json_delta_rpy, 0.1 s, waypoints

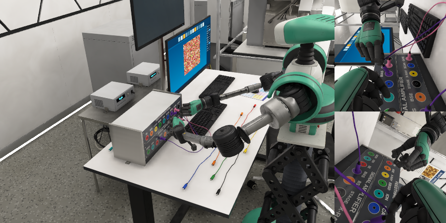R 624 -48 174, 97 14 -20, -13 99 9, 0, tips 17 40 106, 19 54 108, 7 45 65, -10 43 58, -21 41 53. L 605 103 146, 78 -25 -57, 10 95 -29, 9, tips 18 -30 107, 18 -64 108, 6 -43 74, -10 -40 66, -22 -39 59. Base. Camera -37 1357 1031, 41 -78 -48, -90 -43 -6

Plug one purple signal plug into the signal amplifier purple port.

{"right": {"position": {"x": 4.5, "y": -4.9, "z": 0.3}, "rotation": {"roll": -0.1, "pitch": -0.1, "yaw": -0.8}, "thumb": {"thumb_x": 0.2, "thumb_y": 3.4, "thumb_z": -2.0}, "index": {"index_x": 0.4, "index_y": -3.2, "index_z": -1.9}, "middle": {"middle_x": 0.0, "middle_y": 0.1, "middle_z": 0.2}, "ring": {"ring_x": -0.1, "ring_y": 0.1, "ring_z": -0.1}, "little": {"little_x": 0.5, "little_y": 0.0, "little_z": 0.1}}, "left": {"position": {"x": -0.1, "y": 0.2, "z": 0.2}, "rotation": {"roll": 0.1, "pitch": 0.4, "yaw": 0.3}, "thumb": {"thumb_x": 0.0, "thumb_y": -0.1, "thumb_z": 0.0}, "index": {"index_x": -0.4, "index_y": 0.1, "index_z": 0.2}, "middle": {"middle_x": 0.0, "middle_y": -0.1, "middle_z": 0.2}, "ring": {"ring_x": -0.2, "ring_y": 0.0, "ring_z": -0.6}, "little": {"little_x": 0.7, "little_y": 0.2, "little_z": -0.2}}, "base": {"forward": -0.4, "left": 0.0, "turn_left": 0.0}}
